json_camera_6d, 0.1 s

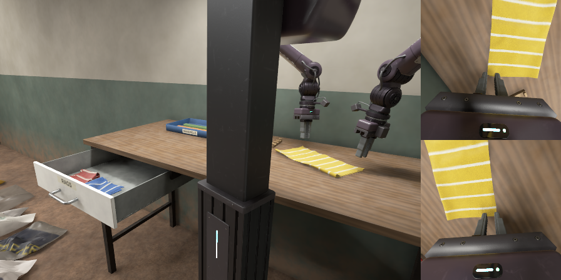R 537 48 875, -15 92 36, 90 -3 44, 16. L 424 -19 1104, -3 99 12, -90 2 -43, 16. Base. Camera 1202, 0 -96 -28
{"right": {"position": [0.537, 0.048, 0.875], "rotation": [-0.412, -0.390, 0.823, 0.899, -0.030, 0.436], "gripper": 0.016}, "left": {"position": [0.424, -0.019, 1.104], "rotation": [0.434, 0.123, -0.892, -0.900, 0.025, -0.434], "gripper": 0.016}, "base": [0.000, 0.000, 0.000]}

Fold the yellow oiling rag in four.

{"right": {"position": [0.536, 0.030, 0.873], "rotation": [-0.452, -0.380, 0.807, 0.888, -0.105, 0.448], "gripper": 0.022}, "left": {"position": [0.421, -0.034, 1.094], "rotation": [0.457, 0.122, -0.881, -0.889, 0.101, -0.447], "gripper": 0.022}, "base": [0.000, 0.000, 0.000]}
